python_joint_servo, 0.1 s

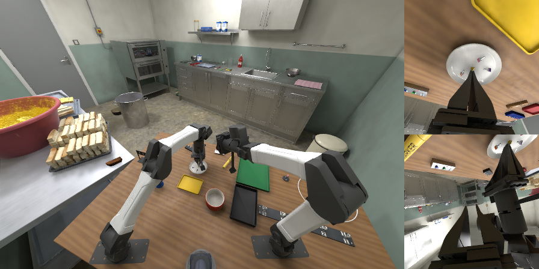R joints 25 -3 124 -4 87 -2, 458 -107 993, 78 42 -46, -48 88 -1, 19. L joints 36 56 43 73 96 37, 447 5 871, 16 2 -99, -1 100 1, 2. Camera -74 -2 1508, 79 -2 -62, -2 -100 0
right.servo_j([0.435, -0.060, 2.171, -0.063, 1.520, -0.039])
right.gripper.move(0.019)
left.servo_j([0.635, 0.984, 0.755, 1.279, 1.680, 0.639])
left.gripper.move(0.002)

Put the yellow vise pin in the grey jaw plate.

left.servo_j([0.635, 0.974, 0.758, 1.277, 1.677, 0.645])
left.gripper.move(0.000)
